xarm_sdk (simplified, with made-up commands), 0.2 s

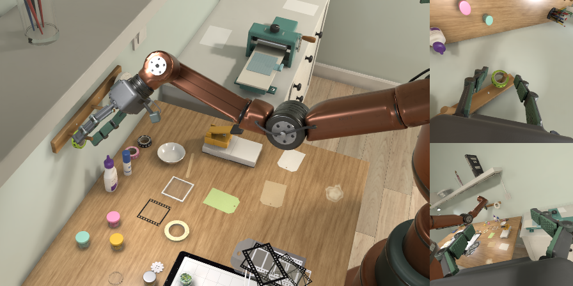R 466 -115 483, 34 94 -7, 93 -35 -13, 138. L 477 949 305, -2 77 -64, -43 57 70, 72. Camera -513 1108 1260, 63 -34 -70, -42 -91 6
right.set_servo_cartesian([465.7, -114.8, 483.0, -117.8, -81.2, 7.5])
right.set_gripper_position(850)
left.set_servo_cartesian([477.2, 948.6, 304.7, 132.4, 18.9, -162.4])
left.set_gripper_position(445)

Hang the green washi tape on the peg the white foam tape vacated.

right.set_servo_cartesian([465.5, -115.0, 483.2, -117.6, -81.3, 7.3])
left.set_servo_cartesian([454.1, 910.8, 320.2, 132.4, 18.8, -162.3])
